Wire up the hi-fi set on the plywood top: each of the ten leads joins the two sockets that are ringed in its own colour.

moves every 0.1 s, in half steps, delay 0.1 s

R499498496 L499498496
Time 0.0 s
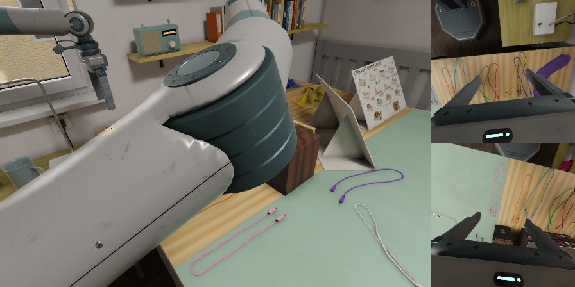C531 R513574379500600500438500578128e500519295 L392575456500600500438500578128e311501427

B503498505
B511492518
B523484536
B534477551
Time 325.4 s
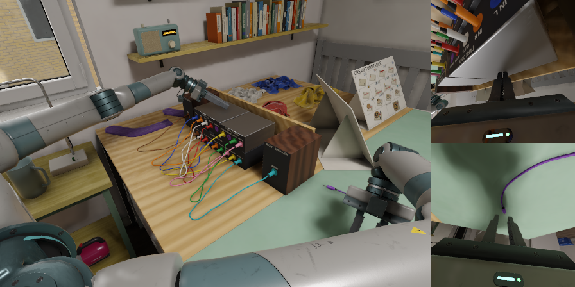C531 R570635328456574450575500434026e565561288 L507605502583556498503499600003e399569437

R485546488
R485548488
R489538491
R492526496
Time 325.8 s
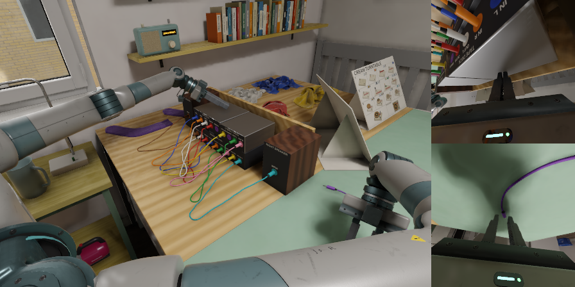C531 R568642326456574449576500435026e565564287 L507605502583556498503499600003e399569437

hold
R498504501
hold
R498498501500500500474
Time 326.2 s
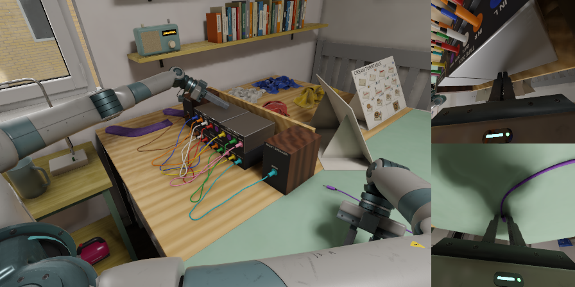C531 R567645325456574449576500435026e565565287 L507605502583556498503499600003e399569437

hold
hold
hold
hold
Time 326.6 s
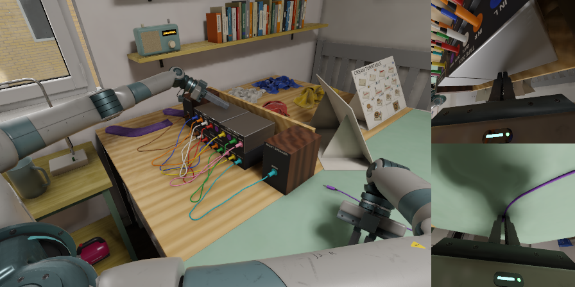C531 R567645325456574450576500435010e565565286 L507605502583556498503499600003e399569437

hold
R505486511
R506472523500504500500
R480462542500518500500e498486518
R445460554500538500500e501482502
R406464561500554500500e504484478
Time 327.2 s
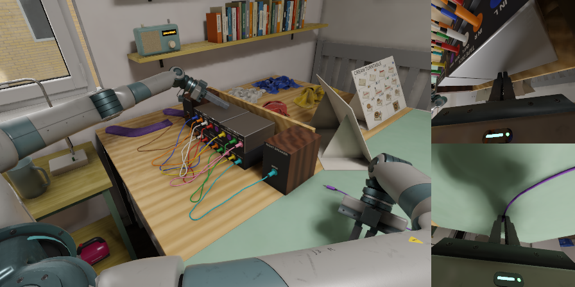C531 R567642328455575451574500432010e565564288 L507605502583556498503499600003e399569437

R382468565500566500500e507492457
R370470568499570503500e506494448
R368470572499574503500e506492441
R368468572499574503500e505488439
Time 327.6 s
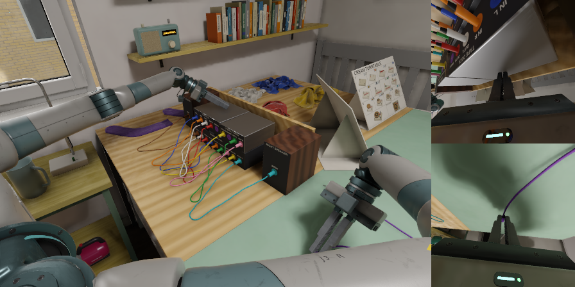C531 R550636339442575468547499412010e566562282 L507605502583556498503499600003e399569437

R369470571501574502500e503492440
R371470570501572502500e503490443
R373470573501572502500
R378468580502572503500
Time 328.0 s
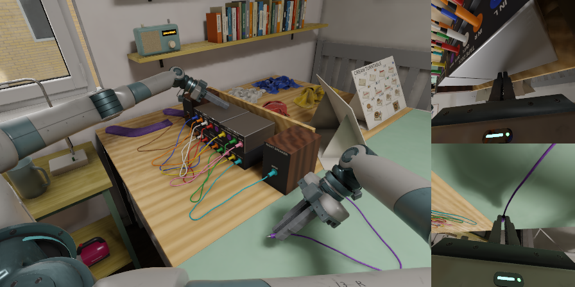C531 R529631350434575495507500400010e566559272 L507605502583556498503499600003e399569437

R386466588502572503500e499486484
R399462601501572502500e500476507
R411460608501570502500e500464529
R421462606501566502500e498450547
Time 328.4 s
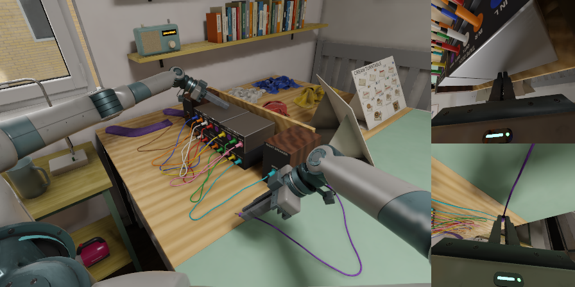C531 R510626364438575522466500406010e566557269 L507605502583556498504499600003e399569437

R429464598503560501500e493436562
R436468588503554501500e488426573
R442470579503548501500
R449472571501544502500e482440577
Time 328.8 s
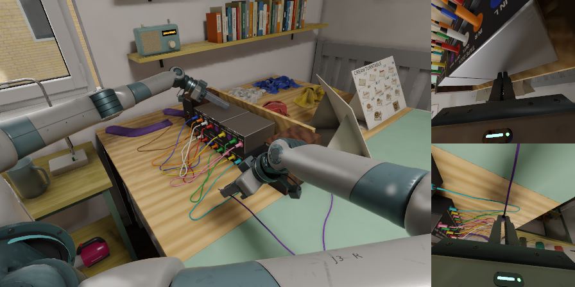C531 R497620381450575543435500424010e565547278 L507605502583556498503499600003e399569437

R451476567498542501500e485474578
R449476568498542501500e487510581
R446474574500546500500e488542590
R445470583501550502500e479562608
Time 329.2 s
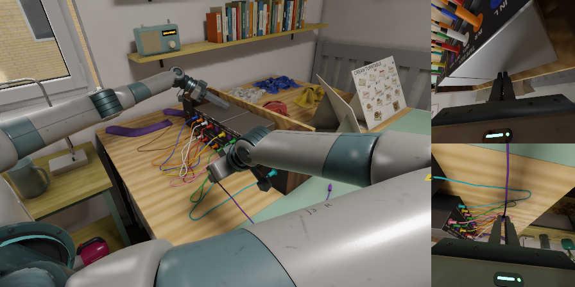C531 R490616391460575553420500440010e563540291 L507605502583556498503499600003e399569437

R439466592503558501500e465556632
R435464604503564501500
R438466616503568501500
R446470625503570501500
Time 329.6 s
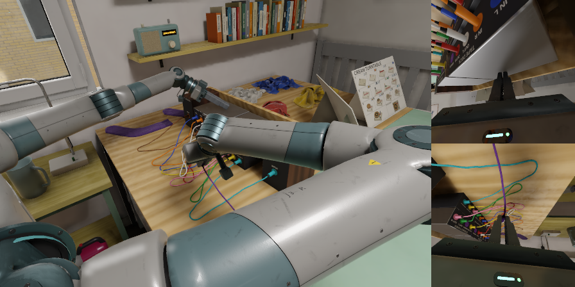C531 R480612405477575562406500466010e557548312 L507605502583556498503499600003e399569437

R461480629501570502500
R471488630500570500500e377494654
R480492631500568500500e367490639
R484496631502568499500
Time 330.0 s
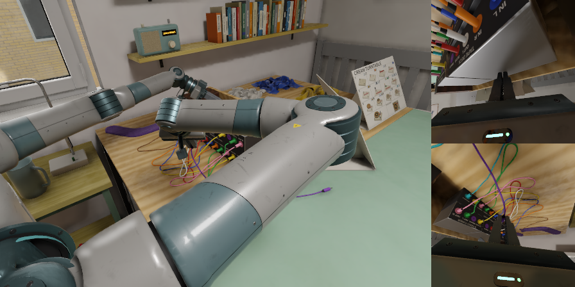C531 R472607426503575567400500505010e539548341 L506605502583556498503499600003e399569437

R493504630502570499500
R512514622502570499500
R541536608502570499500e378530577
R567552590502566499500
